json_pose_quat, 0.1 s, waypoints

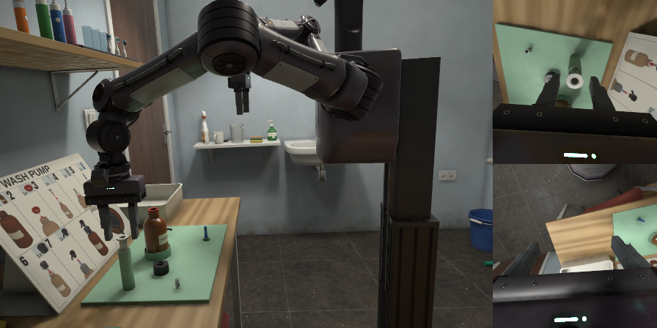R 382 -185 363, 0 0 -100, 0 100 0, 110. L 556 353 139, 0 0 -100, 98 21 0, 45. Base. Camera 165 951 415, 18 -96 -21, -98 -18 -5
{"right": {"position": [0.382, -0.185, 0.363], "rotation": [0.001, 0.000, -1.000, 0.001], "gripper": 0.110}, "left": {"position": [0.556, 0.353, 0.139], "rotation": [0.001, 0.630, 0.777, 0.000], "gripper": 0.045}, "base": [0.000, 0.000, 0.000]}

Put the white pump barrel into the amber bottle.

{"right": {"rotation": [0.000, 0.000, -1.000, 0.001]}, "left": {"position": [0.556, 0.353, 0.140], "rotation": [-0.003, 0.627, 0.779, 0.002], "gripper": 0.023}}
